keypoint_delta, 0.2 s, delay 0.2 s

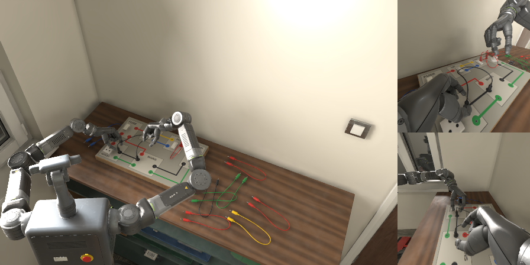R -225 1351 1181, -43 81 -40, -71 -3 71, 18, tips 15 24 125, 15 70 126, 7 44 74, -10 40 66, -21 39 60. L -394 1443 1232, 49 77 -41, -70 7 -71, 15, tips 15 -26 125, 15 -68 126, 7 -44 74, -10 -41 66, -22 -39 60. Base. Camera 2364, 1 74 68, 100 -2 0

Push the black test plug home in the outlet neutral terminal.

R518462516503502498497502505t500499500i500501500m500500500r500500499l500500500 L467447528495500494504499504t501503500i500496500m500501499r500500500l500500500 B500500500
